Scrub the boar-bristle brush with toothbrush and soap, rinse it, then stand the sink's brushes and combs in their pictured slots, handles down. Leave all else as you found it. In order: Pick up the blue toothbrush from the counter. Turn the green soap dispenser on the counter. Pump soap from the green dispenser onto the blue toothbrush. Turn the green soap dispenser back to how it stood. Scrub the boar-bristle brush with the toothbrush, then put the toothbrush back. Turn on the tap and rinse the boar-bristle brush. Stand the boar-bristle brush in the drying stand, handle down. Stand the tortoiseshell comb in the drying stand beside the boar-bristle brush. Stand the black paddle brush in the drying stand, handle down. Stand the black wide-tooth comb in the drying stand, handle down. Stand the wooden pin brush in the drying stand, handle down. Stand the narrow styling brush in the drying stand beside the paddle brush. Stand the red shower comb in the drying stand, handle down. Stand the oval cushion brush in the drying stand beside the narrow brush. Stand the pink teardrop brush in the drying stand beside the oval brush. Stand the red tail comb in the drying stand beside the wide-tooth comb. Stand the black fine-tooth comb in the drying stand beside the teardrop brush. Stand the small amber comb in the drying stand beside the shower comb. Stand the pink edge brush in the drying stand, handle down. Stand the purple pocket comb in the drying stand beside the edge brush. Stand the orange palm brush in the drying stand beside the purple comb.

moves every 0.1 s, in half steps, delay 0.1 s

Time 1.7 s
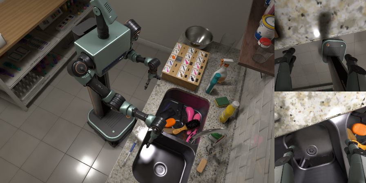C556 R547815362500600500565500576126t500425646i512574647m488574647e482769406 L548825487500600500435500424126t500575645i512426647m488426647e495791541

R498498500 L498498500
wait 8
R498496500500502498500t500501500i500499500m500499500 L496498501498502500500t500499500i500501500m500501500
R499490494504512491500t500505500i500495500m500495500 L486496501492514503500t500491500i500509500m500509500
R498484488509526482500 L472492501487528508500t500488500i500512500m500512500
R499474482511542472500t500504500i500496500m500496500 L459486499482544515500t500489500i500511500m500511500
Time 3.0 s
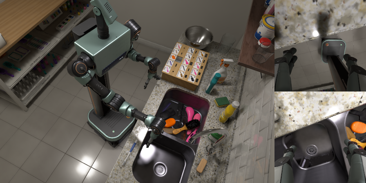C556 R548814361504600502569496572124t500428646i512570647m488570647e481770406 L547825487498600497430496428121t500570646i512432647m488432647e495790543

R498468480512554463500t500504500i500496500m500496500 L453480496477558520500t500492500i500511500m500511500
R496462480513560459500i500496500m500496500 L456470494475564521500t500493500i500511500m500511500
R495462485513558457500t500503500i500496500m500496500 L464466492475566521500t500494500i500511500m500511500
R490458488513558457500t500503500i500496500m500496500 L472460491473570519500t500494500i500511500m500511500
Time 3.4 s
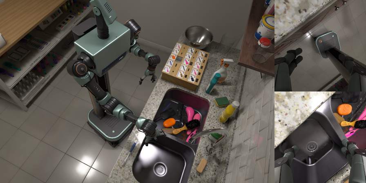C556 R548807358530595503587471541114t500433646i512565647m488565647e473776403 L538821486481597486410477463095t500558646i512446647m488446647e503786556

R486458490513558459500i500496500m500496500 L479454487472572515500t500494499i500511496m500511496
R480456491515558459500t500503499i500497499m500497499 L489450486469572510500t500493500i500511492m500511492
R477456494516556456500t500503499i500497499m500497499 L499450482468570502500t500492499i500513485m500513485
R473454497518554454500t500503500i500496500m500496500 L512452477468568492500t500491496i500512487m500512487
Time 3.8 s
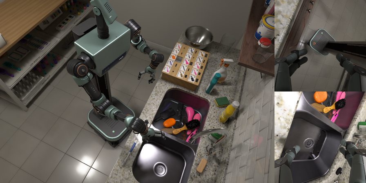C556 R546798355557582493582443501106t500437646i512560647m488560647e460784406 L534811484464592482407467517073t500551646i512461641m488461641e517782561

R471454499520550456500t500503500i500495500m500495500 L524458473467564484500t500491493i500511492m500511492
R474460501518540462500t500504500i500495500m500495500 L537466469467560477500t500491490i500510497m500510497
R480470502513530471500t500504500i500495500m500495500 L549472467468556471500t500487487i500506499m500506499
R490484502509516482500t500504500i500495500m500495500 L556478463468554469500t500489491i500505500m500505500
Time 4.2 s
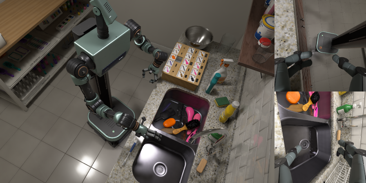C556 R541789355574565480558424470096t500441645i512555646m488555646e446790410 L540803478466591477422487562046t500538637i512475631m488475631e527782558

Rt500503500i500495500m500495500 L562484460470554467500t500492495
R498498498t500504500i500495500m500495500 L565486458471552465500t500495498
Rt500504500i500495500m500495500 L567488455473550464500t500495500
Rt500504500i500495500m500495500 L567488453477550464500t500495500
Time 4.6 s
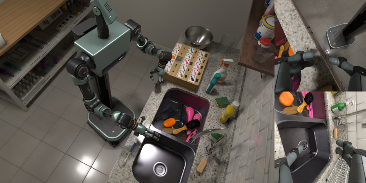C556 R541788355576561479552422465086t500445645i512549646m488549646e442791411 L554800469477592468451518586032t500527629i512478631m488478631e533783551

Rt500504500i500495500m500495500 L563490454479548465500
Rt500504500i500495500m500495500 L554490460482542471500
Rt500504500i500495500m500495500 L539492470488532478500
Rt500504500i500495500m500495500 L519494484494516487500
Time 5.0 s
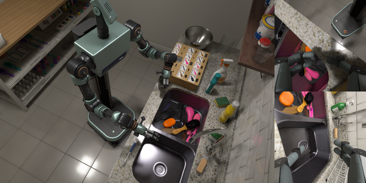C556 R541788355576561479552422465076t500450645i512543646m488543646e442791411 L566799459485591461486537592028t500523629i512478631m488478631e537785540

Rt500504500i500495500m500495500 L505496495497506494500
Rt500504500i500495500m500495500
Rt500504500i500495500m500495500
Rt500505500i500495500m500495500
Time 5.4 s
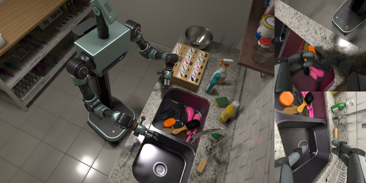C556 R541788355576561479552422465065t500455645i512538646m488538646e442791411 L568798458486590460492540591028t500523629i512478631m488478631e537786538

Rt500505500i500495500m500495500
Rt500505500i500495500m500495500
R496498501t500505500i500495500m500495500 L496498503
Rt500505500i500495500m500495500
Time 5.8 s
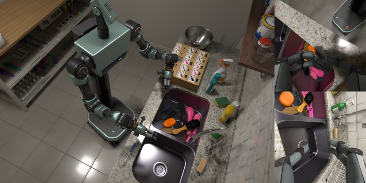C556 R541788355576561479553422465054t500461645i512532647m488532647e442791411 L568798458486590460492540591028t500523629i512478631m488478631e537786538

Rt500505500i500495500m500495500
Rt500505500i500495500m500495500
Rt500505500i500495500m500495500
Rt500505500i500495500m500495500
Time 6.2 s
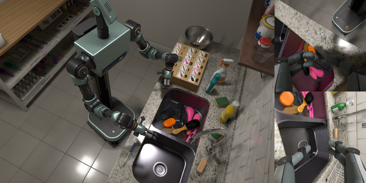C556 R540788355576561479553422465042t500466645i512526647m488526647e442791411 L568798458486590460492540591028t500523629i512478631m488478631e537786538

Rt500505500i500495500m500495500 B498497493
Rt500505500i500495500m500495500 B494492481
Rt500505500i500495500m500495500 B488485465
Rt500505500i500495500m500495500 B483479451
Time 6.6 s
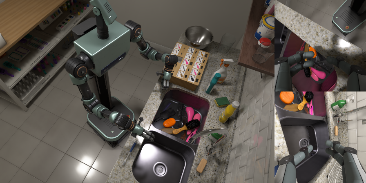C556 R535788352575561476552422464031t500472645i512521647m488521647e439791411 L566799454485590460495540592028t500523629i512478631m488478631e537786536

Rt500505500i500495500m500495500 B479475440
Rt500505500i500495500m500495500 B476471430
Rt500505500i500495500m500495500 B474469424
Rt500505500i500495500m500495500 B473468422
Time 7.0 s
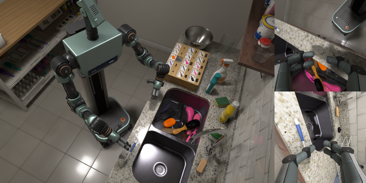C556 R495788337570561463544422455019t500479645i512515647m488515647e414791413 L544798433478590463511540591028t500523629i512478631m488478631e531786520

Rt500505500i500495500m500495500 B474470425
Rt500505500i500495500m500495500 B475471427
Rt500505500i500495500m500495500 B478475437
Rt500505500i500495500m500495500 B482479447
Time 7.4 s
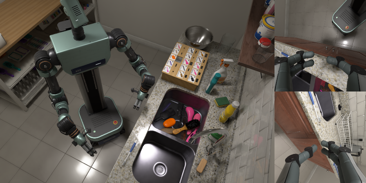C556 R446788330561561449533422447007t500485645i512509647m488509647e383791421 L514798413471591469531539587028t500523629i512478631m488478631e520786501

Rt500505500i500496500m500496500 B487484461
Rt500505500i500497500m500497500 B492489474
Rt500505500
Rt500505500
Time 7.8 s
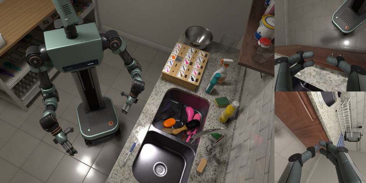C556 R422788330555561443528422444000t500491645i512505647m488505647e366791428 L498798406468591472539539583028t500523629i512478631m488478631e512786491

Rt500504498i500496498m500496498
Rt500513493i500489495m500489495
Rt500521487i500482490m500482490
Rt500515492i500487494m500487494
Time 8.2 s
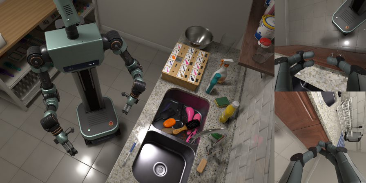C556 R424788330555561443528422444000t500495644i512502646m488502646e366791429 L499798406468590472539540583028t500523629i512478631m488478631e512786490

Rt500508496i500494497m500494497
Rt500501500i500499500m500499500
Rt500498500i500501500m500501500
Ri500501500m500501500
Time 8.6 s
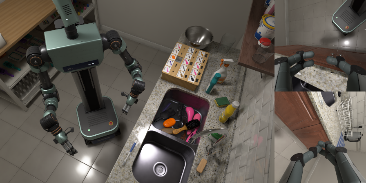C556 R423788330555561443528422444000t500495644i512502646m488502646e366791429 L499798406468590472539540583028t500523629i512478631m488478631e512786491

hold
R493490505501506492500 L502502487498506498500
R486476511498518478500 L512508465493516495500
R477460518499530462500 L521516435488528492500
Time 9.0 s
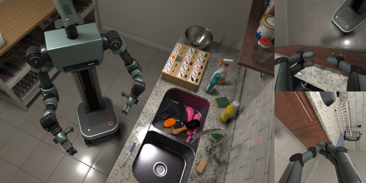C556 R422787331556559442523421443000t500494644i512503646m488503646e366791429 L499799404468590472542540582028t500523629i512478631m488478631e512786490

R470446524498538445500 L526522410485538486500
R464438527499540437500t500501500 L528524397487546482500
R460434528500538431500i500499500m500499500 L525522394488550480500
R460432528499534429500 L522516396490554477500
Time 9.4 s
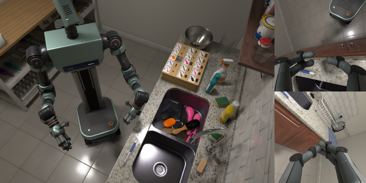C556 R416776335556536426477421444000t500494644i512503646m488503646e357794440 L505804385468591473566542562028t500523629i512478631m488478631e505787473

R461434530499530429500t500501500 L519512401493558475500
R461434530497526429500 L516506408497562472500
R459434532495522430500 L513502414499566472500
R461436531493516430500 L508496423501568471500
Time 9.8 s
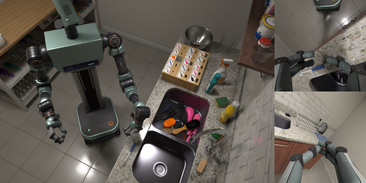C556 R408762340551508414432443454000t500494644i512503646m488503646e347793453 L508806365473595482591531527028t500523629i512478631m488478631e498779449

R463436533493512428500 L505492428502570469500
R469444530493508438500 L501486439504570469500
R477452529495504448500 L500482443505574471500
R486470521496502468500 L498482456506566475500
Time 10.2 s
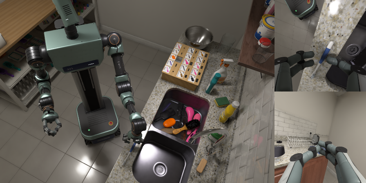C556 R401749347542482411410478462000t500494644i512503646m488503646e344791463 L509805351487599495597511479028t500523629i512478631m488478631e494765430

L498484466504554479500
L498490480503536485500
hold
hold
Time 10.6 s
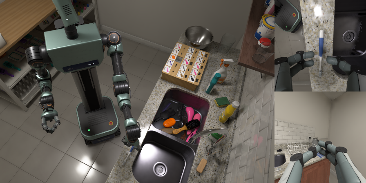C556 R400746348539477411408487463000t500494644i512503646m488503646e345791467 L509803345500600501585501448028t500523629i512478631m488478631e490753422

hold
hold
hold
R498496502
hold
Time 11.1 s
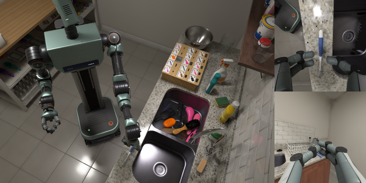C556 R400746348539476411408487463000t500494644i512503646m488503646e345791467 L509803345500600500585500448028t500523629i512478631m488478631e490753422

L500496502
hold
hold
L498502502
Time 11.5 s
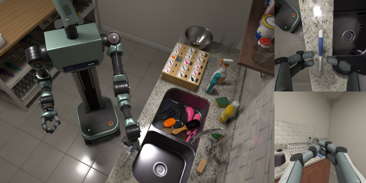C556 R400746348539476411408486463000t500494644i512503646m488503646e345791466 L509803345500600500585500448028t500523629i512478631m488478631e490753421

L501518504500498500500
L501534504500496500500
L501550504498496498500
L501554504498496498500
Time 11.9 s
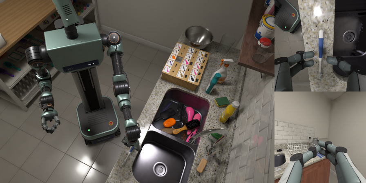C556 R400746348539477411408486463000t500494644i512503646m488503646e345791466 L509806345500600500586500449028t500523629i512478631m488478631e490754422

L501544504
L501526504500498500500
L500510502
hold
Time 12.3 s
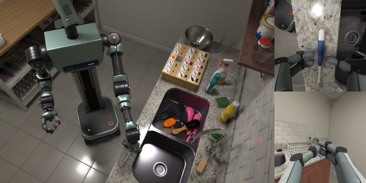C556 R400746348539477411408486463000t500494644i512503646m488503646e345791466 L509815345500600500587500451028t500523629i512478631m488478631e490755423

hold
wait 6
L501498504
L501502504
L499504504t500496500i500505500m500505500
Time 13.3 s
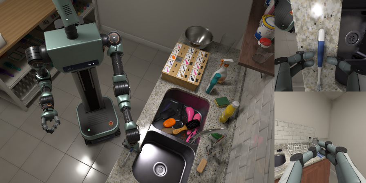C556 R400746348539477411408486463000t500494644i512503646m488503646e345791466 L509816345500600500587500451028t500523629i512478631m488478631e490755422

hold
Li500505500m500505500
L500498502t500497500i500505500m500505500
Lt500497500i500505500m500505500
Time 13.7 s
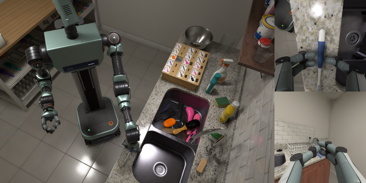C556 R400746348539477411408486463000t500494644i512503646m488503646e345791466 L509817345500600500587500451019t500519630i512483631m488483631e490755423

Lt500497500i500505500m500505500
Lt500496500i500505500m500505500
Lt500496500i500505500m500505500
Lt500501500i500500499m500505500
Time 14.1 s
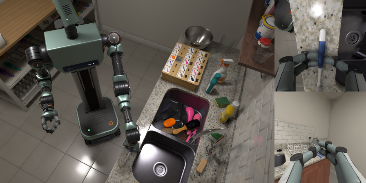C556 R400746348539477411408486463000t500494644i512503646m488503646e345791466 L509817345500600500587500451011t500516630i512488631m488489631e490755422

L501504504t500495496i500504497m500504497
L501506504t500489493i500509495m500507495
L501506504t500485490i500512493m500510493
Li500511494
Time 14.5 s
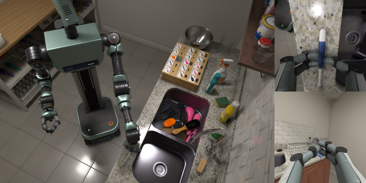C556 R400746348539477411408487463000t500494644i512503646m488503646e345791466 L510817345500600499587499451008t500515629i512490630m488491630e490755422

L499506504t500486492i500512494m500511494
hold
L499508504
hold
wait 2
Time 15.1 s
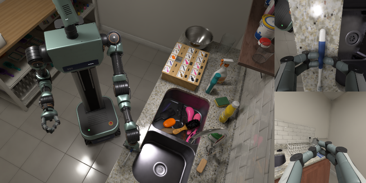C556 R400746349539476411408487463000t500494644i512503646m488503646e345791466 L510817345501600499587499451007t500515628i512490629m488491629e490754422

hold
hold
hold
hold
hold
L499510504
hold
L499508504
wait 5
R503502483501502514500t500498500i500502500m500502500 L499502504
R503504463501502530500t500487502i500514502m500514502 L499494504
R497502448505504548500t500477501i500525501m500525501 L499480504
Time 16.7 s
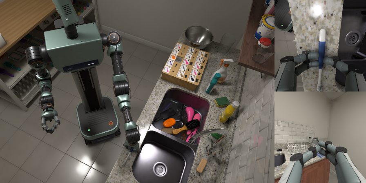C556 R400746348539477411408486463000t500494644i512503646m488503646e345791465 L510817345501600499587499451007t500515628i512490629m488491629e490754422

R485500442507508560500t500473501i500528500m500528500 L498462500498500502500
R474498444510508563500i500521499m500521499 L499434496493498507500
R468496445512508567500 L500404490488496514500
R462494446516506566500 L503380485481496520500
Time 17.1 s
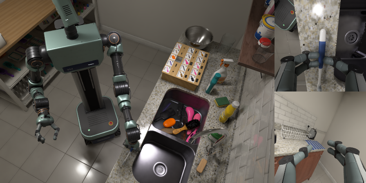C556 R398747335541498409420452465045t500467646i512530647m488530647e332788444 L509810344498600498587501451007t500515629i512491629m488491630e490755423

R455492443518504566500 L501368482476496525500
R447490445520502563500 L501366484472496525500
R442490448521500561500 L499360484470496524500
R446490459520498551500 L498358488467498520500
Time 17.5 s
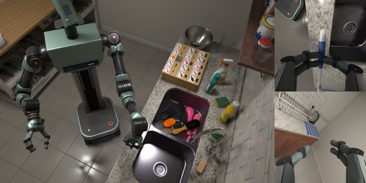C556 R388747323532527409447425459053t500464646i512535646m488535646e322776422 L509785340483597482588507454007t500515629i512491629m488491630e496753423

R456490471515498538500 L497368492466498516500
R475494486510498521500 L498388498469498510500
L496414503477498506500
L498452502
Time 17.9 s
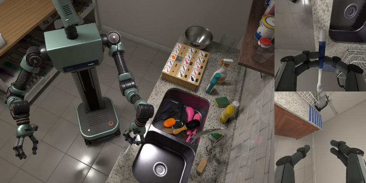C556 R379746316524545414471419449054t500464646i512535646m488535646e320768411 L508758337473588461588506454007t500515629i512491629m488491630e501750423

L500482502
L500498502498500500500
hold
Lt500485491i500510495
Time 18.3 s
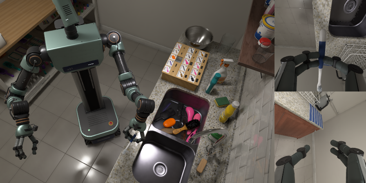C556 R379746316524546414471419449054t500464646i512535646m488535646e320768410 L508752337472585456588505454007t500515629i512491629m488491630e502749423

R499496504
hold
B501501502
B502503508
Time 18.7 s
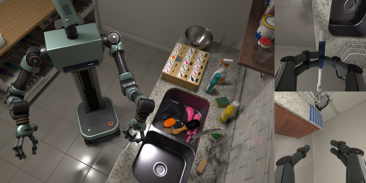C556 R379746316523546414471419449054t500464646i512535646m488535646e320768410 L508752337472585455588505454007t500514629i512490630m488491630e502750423

B505507516
B507511525
L507500503500500502500 B510515534
B512518543
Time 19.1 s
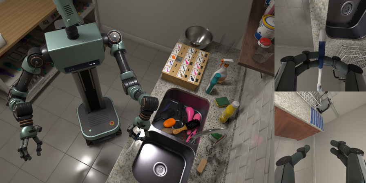C556 R388746314527546415472419448054t500464646i512535646m488535646e326768406 L516752340474585454590505457007t500514629i512490630m488491630e508749426

B515521551
B516524558
B518528565
B519530570
